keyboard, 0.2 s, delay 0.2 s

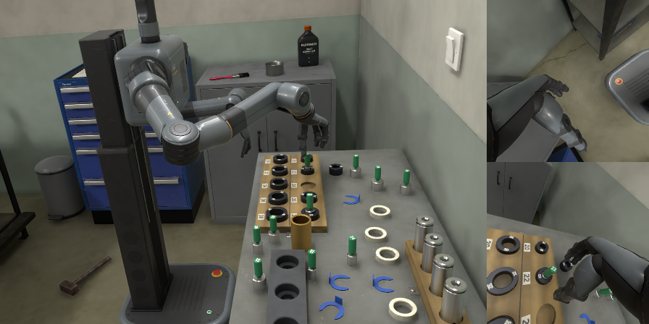R 171 576 1314, -1 100 0, 68 1 73, 66, tips 16 5 124, 27 88 125, 6 88 125, -13 40 67. L -108 767 1816, -61 78 14, -78 -62 1, 96, tips 17 13 122, 29 -106 123, 6 -107 125, -18 -107 121. Base. Camera 1543, -3 42 91, 100 8 0

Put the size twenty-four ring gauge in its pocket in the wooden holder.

R> d27 f24 w14
